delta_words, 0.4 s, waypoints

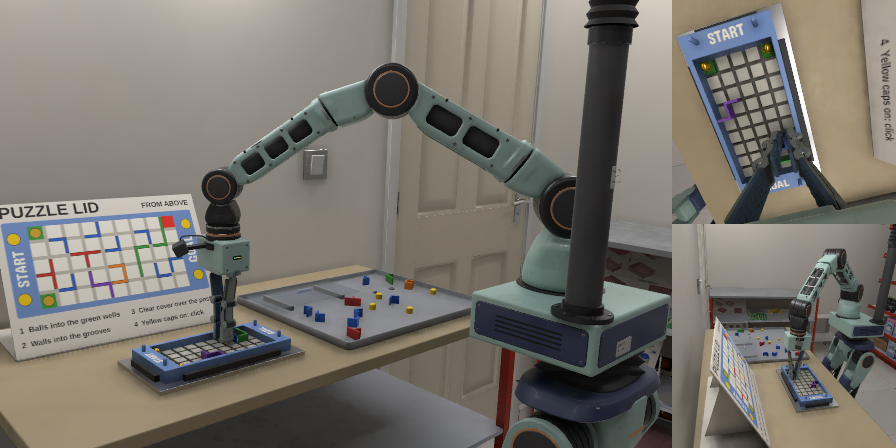R -203 417 1185, 0 100 1, -67 -1 75, 11. Base. Camera 459, 1 17 99, 100 -3 0

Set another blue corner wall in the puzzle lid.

R right 17 up 29 away 11 cw 4 open 7 B500500500
